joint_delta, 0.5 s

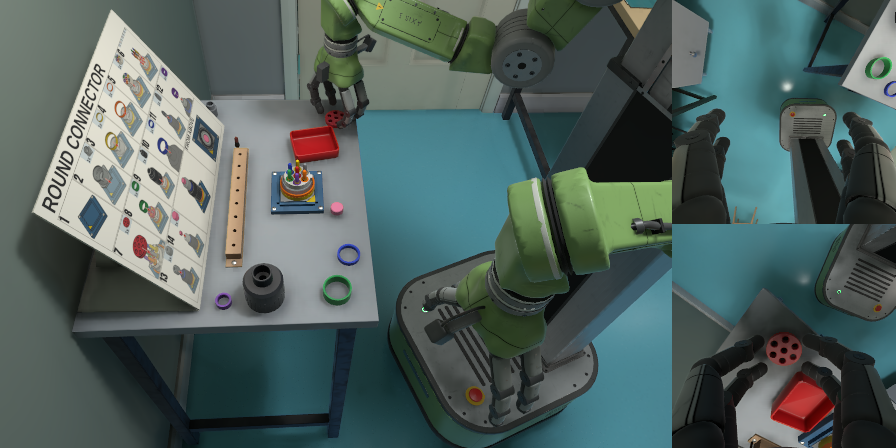R joints 38 -21 29 96 133 130 -17, 321 -383 27, 0 0 -100, -37 93 0, 42, tips 18 -29 147, 18 29 147, -18 29 147, -18 -28 147. L joints 1 -43 87 69 118 150 -152, 404 201 176, 0 0 -100, 0 -100 0, 126, tips 18 74 147, 18 -74 147, -18 -74 147, -18 74 147. Torso joints 752. Base. Camera 667 343 749, -26 -52 -81, -92 40 4

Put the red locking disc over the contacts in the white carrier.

R499508479493522465523501t500500500i500500500m500500500r500500500 L500501500499500500500500 B500500500
